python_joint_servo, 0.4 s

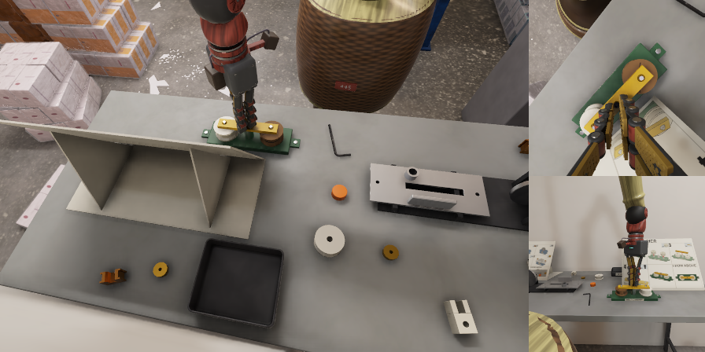R joints 24 10 37 100 0 34 16, 481 -200 75, -1 0 -100, 64 77 -1, 8. Torso joints 243. Camera 865 0 567, -46 -20 -87, -29 96 -7
arm.servo_j([0.418, 0.175, 0.640, 1.747, -0.006, 0.585, 0.276])
arm.gripper.move(0.008)
torso.move(0.243)

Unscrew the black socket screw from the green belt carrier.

arm.servo_j([0.411, 0.170, 0.642, 1.750, 0.008, 0.583, -0.686])
arm.gripper.move(0.000)
